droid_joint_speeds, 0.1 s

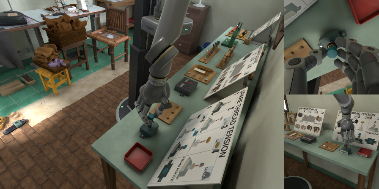R joints 33 50 -14 91 5 47 38, 493 -415 101, 0 0 -100, -27 -96 0, 22, tips 0 -22 176, 30 17 177, 0 23 178, -30 18 177. Torso joints 865. Camera 825 -748 603, -59 48 -65, 58 81 8

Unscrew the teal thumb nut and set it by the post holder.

[0.38, -0.05, 0.50, 0.00, -0.53, -0.06, -1.68, 0.95, 0.000, 0.000, 0.000, 0.000, 0.000, 0.000, 0.000, 0.000, 0.000, 0.000, 0.000, 0.000, 0.000]
